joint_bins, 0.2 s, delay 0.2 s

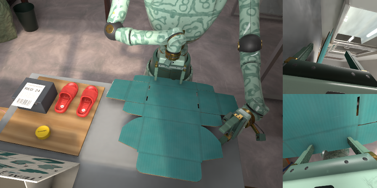R joints 43 16 -74 110 71 -126 122, 363 -22 790, 21 0 -98, -1 -100 0, 110. L joints 47 11 -13 41 132 -53 -4, 714 155 898, 71 -70 0, -3 -4 100, 104. Torso joints 319. Base. Camera 1115 -77 1557, -64 -6 -77, -14 99 4

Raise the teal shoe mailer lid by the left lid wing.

132 128 125 135 116 122 134 255 128 128 128 127 128 128 128 242 128 128 128 128
